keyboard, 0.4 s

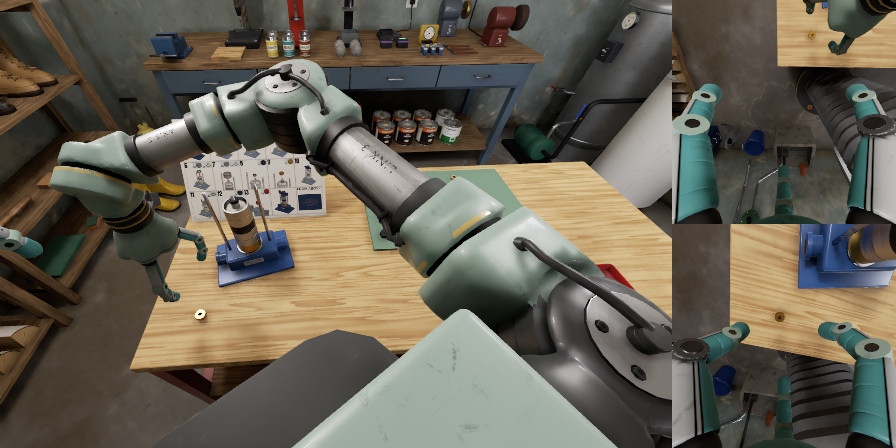R -314 464 290, 0 100 0, 98 0 -22, 88, tips 0 -52 147, 45 26 147, -45 26 147. L -411 245 137, 0 100 0, 82 0 57, 142, tips 0 82 147, 71 -41 147, -71 -41 147. Base. Head -35 48. Camera 640, 0 74 67, 100 0 0

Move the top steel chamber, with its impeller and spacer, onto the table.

R> d17 r58 w32
